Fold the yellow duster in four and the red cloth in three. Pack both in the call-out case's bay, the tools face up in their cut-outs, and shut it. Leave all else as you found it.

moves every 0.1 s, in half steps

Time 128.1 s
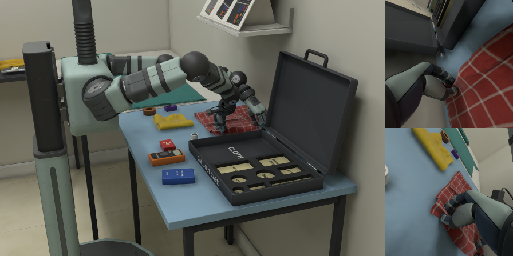C521 R524665667505600504473498596012t513529603i518553604m503554605r489549602e500581588 L563664674522597510450502586013t513473604i517449604m503447605r489452602e472607697

Rr500499500 Li500499501m500501500r500501500
R498506499
R498506499m500499500 Lr500501500
hold
Lr500501500
Rt500502500i500498500m500498500 Lt500496499i500501500m500502499
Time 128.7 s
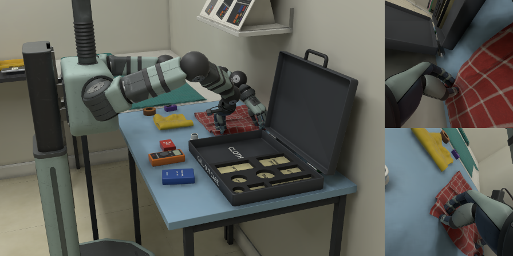C521 R524664667505600504473498596012t513528604i518552605m503553605r489548602e500581588 L563664674522597510450502586012t513474604i517450605m503448605r490453602e472607697

Rt501508498i500495499m500497499r500499500 Lt501490497i500504499m500503499
Rt502514495i500492497m500495498 Lt501485495i500508498m500505498
Rt502514495i500492497 Lt501487496i500507498
Rm500497499r500499500 Lt501491497i500506498m500503499r500501500
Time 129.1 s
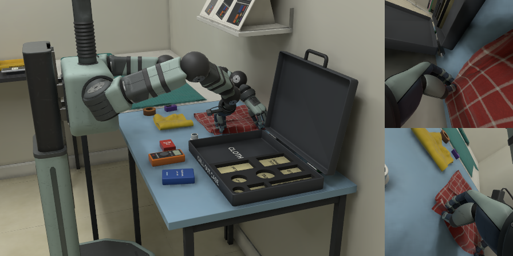C521 R525665667505600504473498596000t513536601i518549604m503549604r489547602e500581588 L563664674522597510450502586000t513465602i517453604m503452604r490454602e472607697

Rt501507498 Lm500503500
Ri499493498m500497499r500499500 L493504500t501491497i500507498r500502500
R497504498
Rr500499500 L495504501t501490496i500508498m501503499r500502500
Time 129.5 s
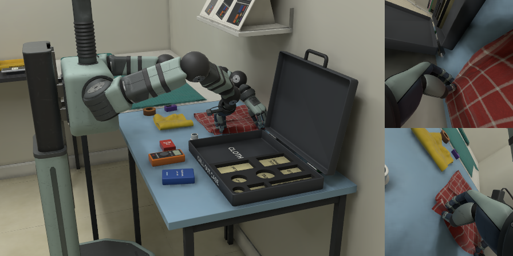C521 R525665667505600504473498596000t513536601i517549604m503549604r489547602e500581588 L563664674522597510450502586000t513465602i517453604m503453604r490456602e472607697

R498502499t501508497i500492498m500497499r500499500
Lt501489496m500503499
Rm500497499r500499500 L493504500i499508497m500503499r500501500
Ri499492497m500496499r500498500
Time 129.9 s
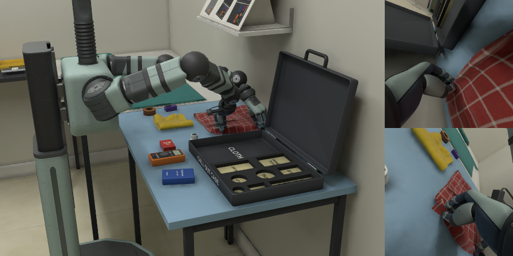C521 R525664667505600504473498596000t513536602i518549605m503549604r489546602e500581588 L563664674522597510450502586000t513465603i517453605m503454604r490457602e472607697

Rt501509497 Li499509497m500503499r500501500
hold
R497502498i500491497 L495502501
Lt502488495m500503499r500501500
hold
Rm501496499 Li500509496
Rt501510496r500499500 Lm501503499
hold
Rm500496498
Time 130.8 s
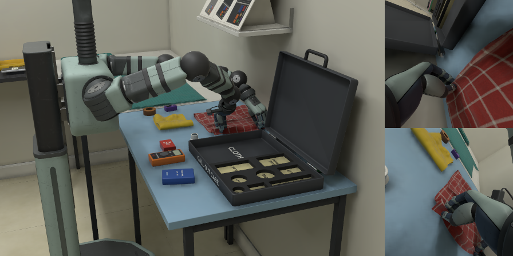C521 R525664667505600504473498596000t513536602i518549605m503547605r489544603e500581588 L563664674522597510450502586000t513465603i517453605m504455605r490459602e472607697

hold
R497500498 L495498501
R497494498498498499500 L495492501
R497486501 L493482503498502499500t501490496i500508497
R495478504498500499500 L491472504t501495499i500505499m500501500
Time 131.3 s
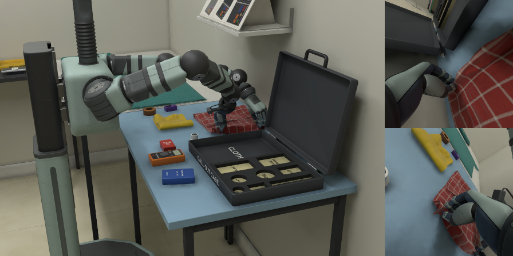C521 R525662667505600503472499596000t513536602i518548605m503547605r489544603e499580588 L563662675522597510451503587000t513465603i518454605m504455605r490459602e472605697

R494472506499500497500i499491497 L491468507498502499500t500497499i500504499
R493470508498500496500 L490468508497502498500t500496499
R494474510498500496500 L490470513i500504498r500501500
R493476512498500496500r500499500 L488474516497502498500
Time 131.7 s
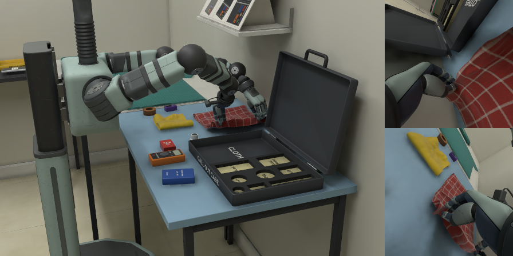C521 R524657669508600501472501596000t513536602i518548605m503547605r489544603e498576589 L562655677523597508452505587000t513465603i518454605m504455605r490459602e471599700

R492478514498500496500t501511496i499491496 L487478518497502498500
R491480518498500496500 L487478522497502498500
R490482520498500496500 L486480524497502498500
R489482522496500495500 L486482524495502497500
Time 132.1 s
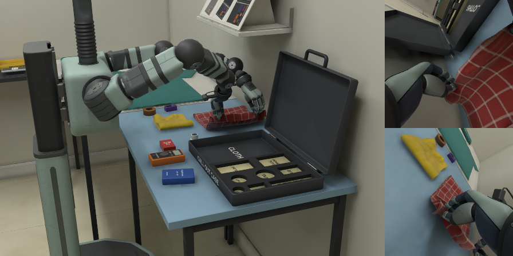C521 R522653672510599499472504596000t513537602i518549605m503548605r489543603e496573592 L560651682525597505453508588000t513465603i518454605m504455605r490459602e470594704

R489484522496500495500 L486486524
R488488523496500495500 L486488527497502498500
R490490524496500495500 L486488527495502497500
R490492524495500497500 L485490526
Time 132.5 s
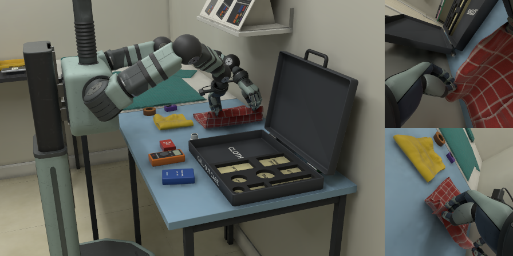C521 R521650678514599496472508596000t513537602i518549605m503548605r489543603e494570598 L558649688527596501454512588000t513465603i518454605m504455605r490459602e468591709

R490494524495500497500 L485492526497502498500
R488494523496500495500 L485492528497502498500
R490494524496500495500 L485494528497502498500
R490496524495500497500 L486496527497502498500
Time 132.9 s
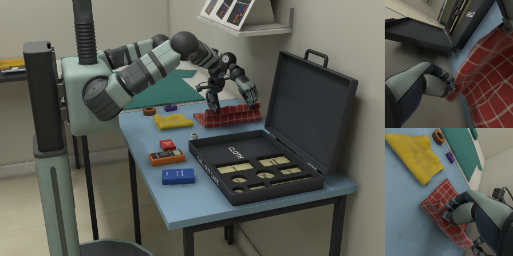C521 R519649683516598492473512595000t513537602i518549605m503548605r489543603e492569604 L556647694528596498456515588000t513465603i518454605m504455605r490459602e466590713

R487498525495500497500 L486500527497504498500
R488500523495500497500 L486502527495504497500
R490502524495500497500 L486504527495502497500
R490506524 L485508526497502498500
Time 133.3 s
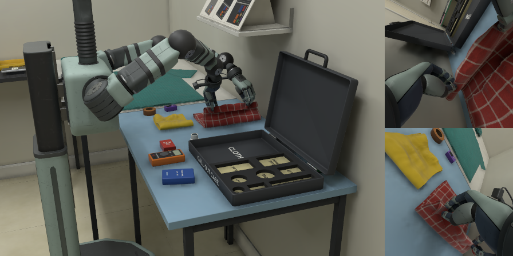C521 R517650689518598488473517595000t513536602i518549605m503548605r489543603e490569611 L554648700530595494458519589000t513465603i518454605m504455605r490459602e465592719

R489510522498500496500 L486512524497502498500
R490510520498500496500 L487512522497502498500
R490512520495500497500 L488512523497502498500
R490512520495500497500 L487514522497502498500
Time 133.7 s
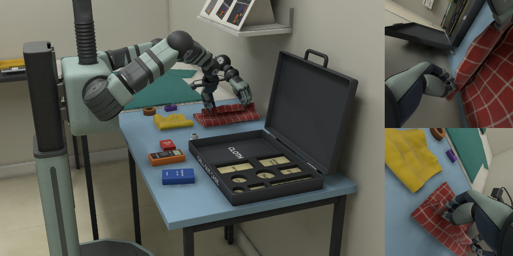C521 R515653694521597485473520594000t513536602i518549605m503548605r489543603e488571617 L552651706531595491460522589000t513465603i518454605m504455605r490459602e464596723

R490514520495500497500 L487518522495502497500
R491516518495498497500 L489518519495502497500
R494516515497498498500 L490518517497500498500
R496514511498500496500 L490518513497498498500
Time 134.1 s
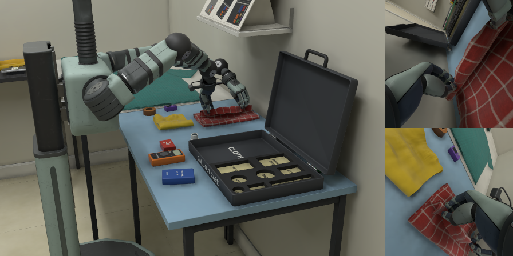C521 R513656698522596482473524593000t513536602i518549605m503548605r489543603e486573624 L550656711533594487461526588000t513465603i518454605m504455605r490459602e462602727

R496512507498500496500 L492514509497500498500
R495510504497500498500 L492508505497500498500
R496506502 L495504501
hold
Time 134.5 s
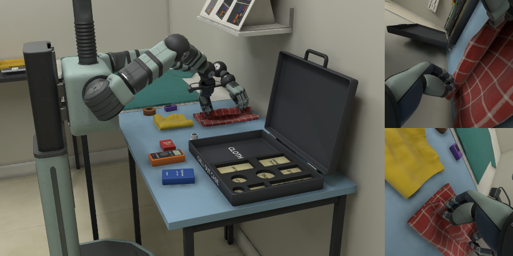C521 R513658700524595480473526593000t513536602i518549605m503548605r489543603e485575627 L550658712534593485461528588000t513465603i518454605m504455605r490459602e462605728

R499498497
hold
L495498497
hold
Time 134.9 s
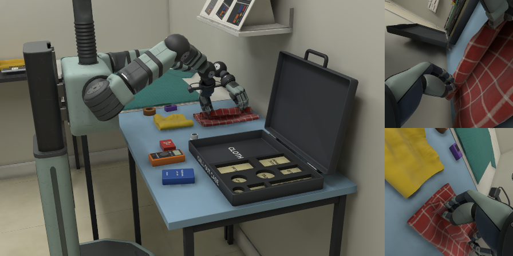C521 R513658699524595480473526593000t513536602i518549605m503548605r489543603e485575627 L550658712534593485461528588000t513465603i518454605m504455605r490459602e462605728

hold
R498498496e505508499
R499498495e505508499
Re502506501
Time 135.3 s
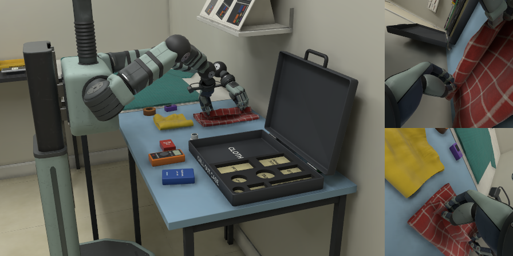C521 R513658699524595480473526593000t513536602i518549605m503548605r489543603e486575626 L550658712534593485461528588000t513465603i518454605m504455605r490459602e462605728

hold
hold
R497500501 L496498500
R495500504 L495500501
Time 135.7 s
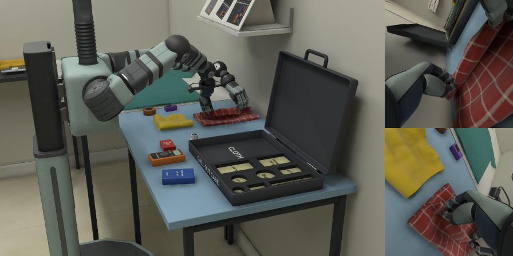C521 R513658700524595480473526593000t513536602i518549605m503548605r489543603e486575626 L550658713534593485461528588000t513465603i518454605m504455605r490459602e462605728

R494502506 L492502505
R495502509 L491502507
R495502509 L493502508
R494504510 L493502508
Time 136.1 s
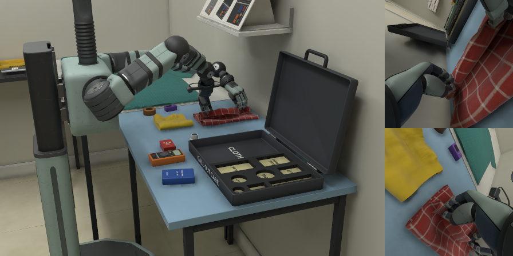C521 R512659702524595480473526593000t513536602i518549605m503548605r489543603e485576628 L549659715534593485461528588000t513465603i518454605m504455605r490459602e461607729

R495504509 L491502507
R496502507 L492500505
R495500504 L493500503
L495500501
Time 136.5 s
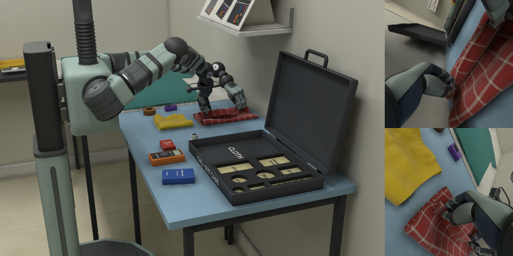C521 R511660704524595480473526593000t513536602i518549605m503548605r489543603e484578630 L548659717534593485461528588000t513465603i518454605m504455605r490459602e460608730

hold
R498500499
hold
hold
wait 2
